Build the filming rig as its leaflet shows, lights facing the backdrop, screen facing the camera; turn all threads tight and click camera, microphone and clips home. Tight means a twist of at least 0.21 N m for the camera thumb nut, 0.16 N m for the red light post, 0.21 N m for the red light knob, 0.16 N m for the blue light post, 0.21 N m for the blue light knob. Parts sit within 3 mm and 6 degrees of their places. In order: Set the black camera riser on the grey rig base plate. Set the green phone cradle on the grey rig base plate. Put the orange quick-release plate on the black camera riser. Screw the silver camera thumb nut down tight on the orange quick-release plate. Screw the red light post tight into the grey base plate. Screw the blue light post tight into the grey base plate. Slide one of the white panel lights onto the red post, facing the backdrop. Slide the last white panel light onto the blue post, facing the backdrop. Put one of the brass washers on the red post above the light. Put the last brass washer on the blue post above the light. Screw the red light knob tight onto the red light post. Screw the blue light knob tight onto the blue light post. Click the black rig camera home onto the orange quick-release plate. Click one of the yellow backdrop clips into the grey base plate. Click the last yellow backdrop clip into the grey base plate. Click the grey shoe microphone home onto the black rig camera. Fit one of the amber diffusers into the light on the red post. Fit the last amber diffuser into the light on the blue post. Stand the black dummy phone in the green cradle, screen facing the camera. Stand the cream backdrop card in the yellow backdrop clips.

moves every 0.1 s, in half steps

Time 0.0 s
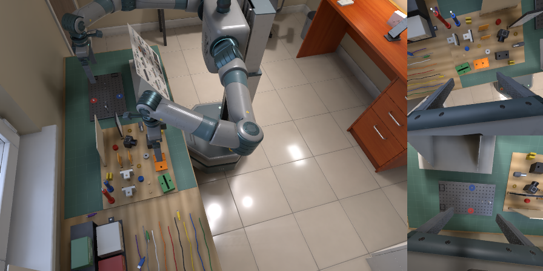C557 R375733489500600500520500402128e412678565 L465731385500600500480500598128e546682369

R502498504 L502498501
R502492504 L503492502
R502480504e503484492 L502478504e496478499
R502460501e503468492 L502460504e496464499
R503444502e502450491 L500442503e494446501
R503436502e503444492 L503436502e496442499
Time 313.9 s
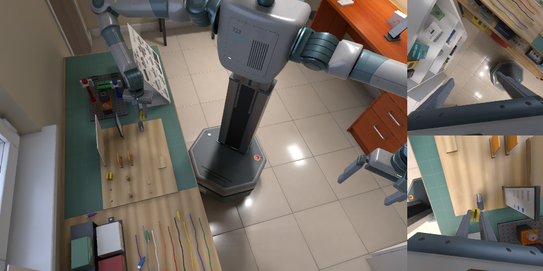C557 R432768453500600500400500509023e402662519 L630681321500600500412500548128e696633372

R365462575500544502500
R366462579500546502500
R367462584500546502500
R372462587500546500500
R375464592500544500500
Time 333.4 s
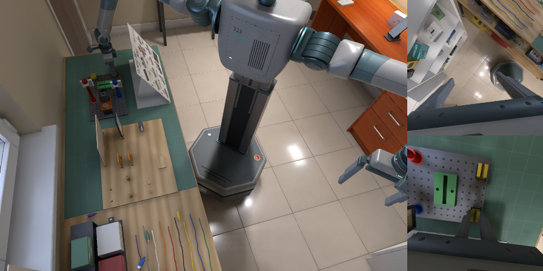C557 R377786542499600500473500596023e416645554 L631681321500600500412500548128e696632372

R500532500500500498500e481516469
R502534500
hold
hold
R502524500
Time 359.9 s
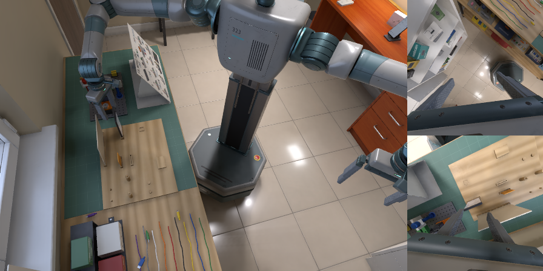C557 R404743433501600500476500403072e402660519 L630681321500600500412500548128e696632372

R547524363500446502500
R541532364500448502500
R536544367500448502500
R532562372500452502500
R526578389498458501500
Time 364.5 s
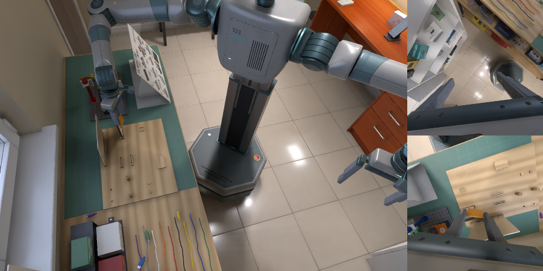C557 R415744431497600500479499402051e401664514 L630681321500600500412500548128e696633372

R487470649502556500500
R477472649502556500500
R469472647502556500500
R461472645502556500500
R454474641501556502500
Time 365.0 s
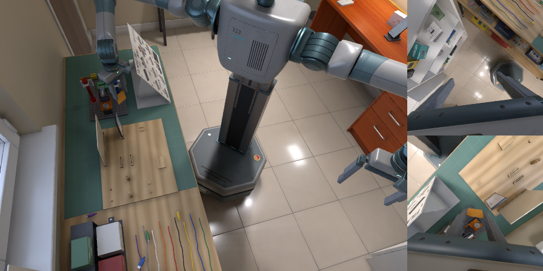C557 R411738462497600502441500419051e409644542 L630681321500600500412500548128e696633372

R448478640501556502500e563416599
R441482636501556502500
R437492635502556500500
R431506634502554500500
R434526622502550500500
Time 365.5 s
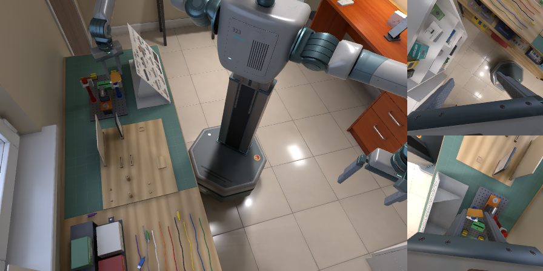C557 R399735491498600504413500450051e423628560 L630681321500600500412500548128e696633372

R442548605501544502500
R457562578501532502500
R472562547501518502500
R486548523501508502500
hold
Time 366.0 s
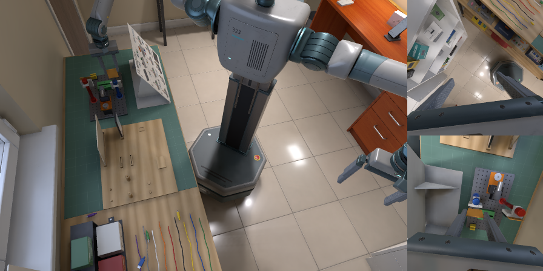C557 R390746507498600505405500470051e424626561 L630681321500600500412500548128e695633372

R501510504
R503500503500500500500
hold
R502498500
hold
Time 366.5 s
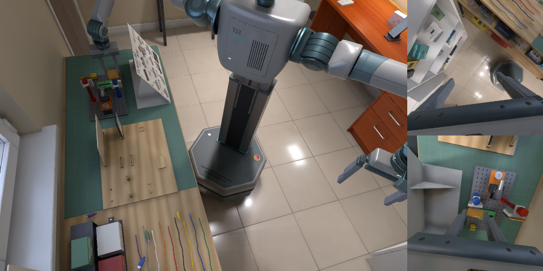C557 R390748507498600506404500471051e423627561 L630681321500600500412500548128e695633372

hold
hold
R502498499
hold
hold
hold
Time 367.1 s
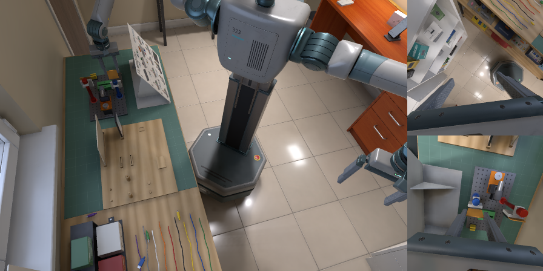C557 R390748507498600506404500471051e423627561 L630681321500600500412500548128e695633372

hold
R501510504499500504500
R500520508498500508500
R503522507498500510500
R503516505498500508500e501506504
R504510499
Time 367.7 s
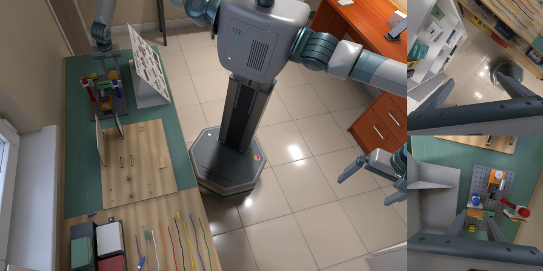C557 R390751508494600505405495471051e423627561 L630681321500600500412500548128e695633372

R503504495
R505506497500500502500
R504506499
R506504501
R506502501
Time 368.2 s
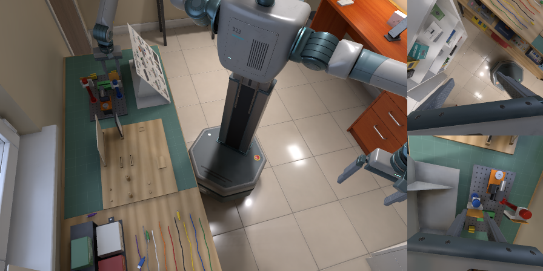C557 R391753507492600505405494471051e423628561 L630681321500600500412500548128e696632372

R504502501501500494500
R500504500502500490500
R498506500502500490500
R498508500500500492500
R498506501
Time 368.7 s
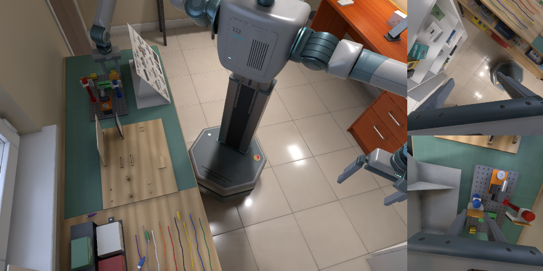C557 R390754507497600506404499471051e421630559 L630681321500600500412500548128e696632372

hold
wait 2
R502498500
hold
R502504500
R501516502
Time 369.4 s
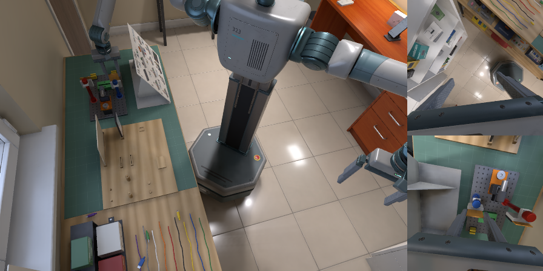C557 R390755507498600506404500471051e421630559 L630681321500600500412500548128e696632372

R501528502
R501538502
R500538502
R500532502
R500520500
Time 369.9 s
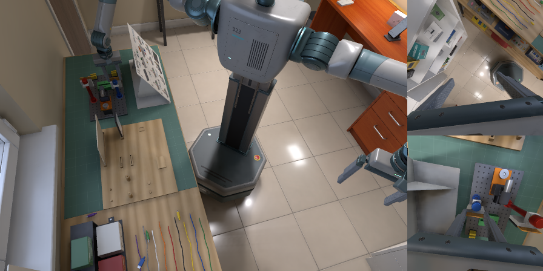C557 R390761507498600505404500471051e418634556 L630681321500600500412500548128e696632372

R501510502
hold
hold
hold
hold
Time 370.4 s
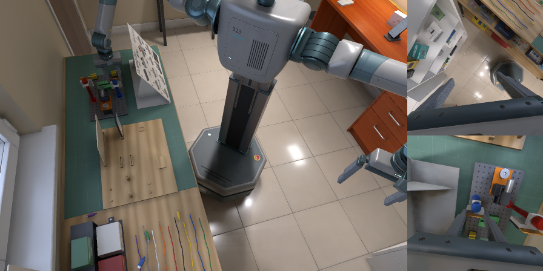C557 R390763507498600505404500471051e418634555 L630681321500600500412500548128e696632372

R502502500502500500513
hold
R502500500
hold
R501488502
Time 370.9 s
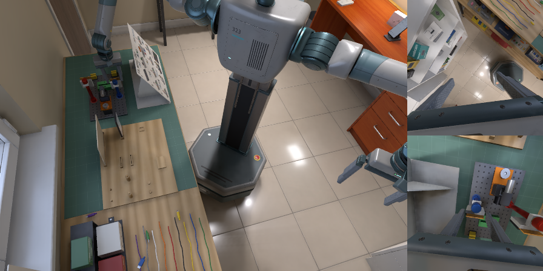C557 R390764507498600506404500471064e418634555 L630681321500600500412500548128e696632372

R501472502
R505454489
R510436465498500500500
R518434432
R526446397496502499500
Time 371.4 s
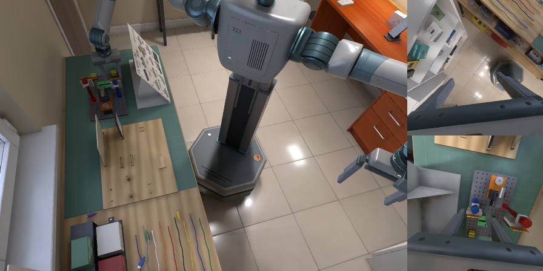C557 R391754502498600506404500471064e419632557 L630681321500600500412500548128e696632372

R532464374
R535478362496502499500
R536484358496502499500
R536484358
R538484359496502499500
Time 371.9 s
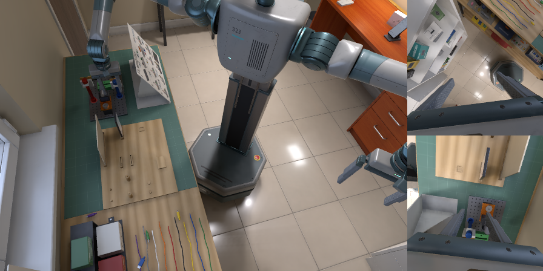C557 R398748470499600503404500472064e411642545 L630681321500600500412500548128e696632372

R538486359496502499500
R537486363496502499500
R533488370496500499500
R528496390496500499500e475548408
R522506417
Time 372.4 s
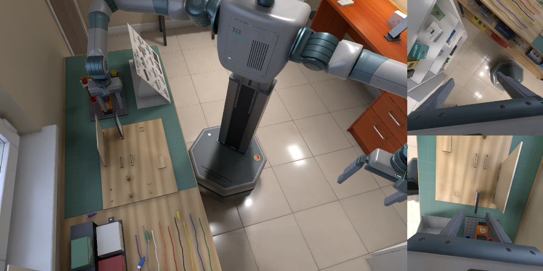C557 R405747442500600501404500473064e403656525 L630681321500600500412500548128e696632372

R514510450
R507506477498500500500
hold
hold
hold
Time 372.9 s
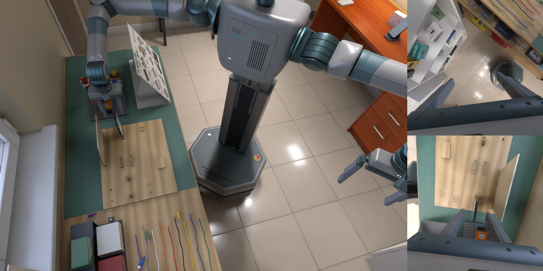C557 R406748437500600500404500473064e402659520 L630681321500600500412500548128e696633372

hold
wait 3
R501498504
hold
hold
hold
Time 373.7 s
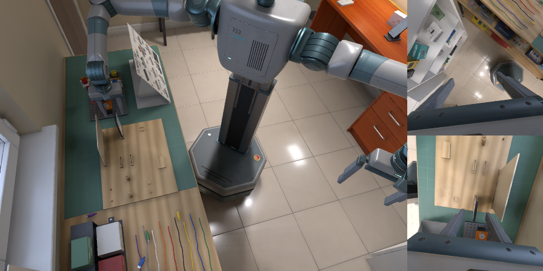C557 R406748438500600500404500473064e402659520 L630681321500600500412500548128e696633372

R501500502500500500464
R501502502
R500514502
R500528502
R500550502
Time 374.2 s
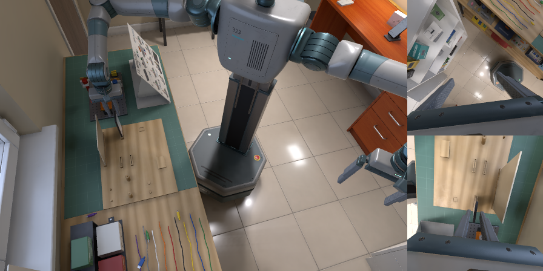C557 R406751438500600500404500473028e402660519 L630681321500600500412500548128e696633372

R501564502
R501564502
R500552502
R500532500
hold
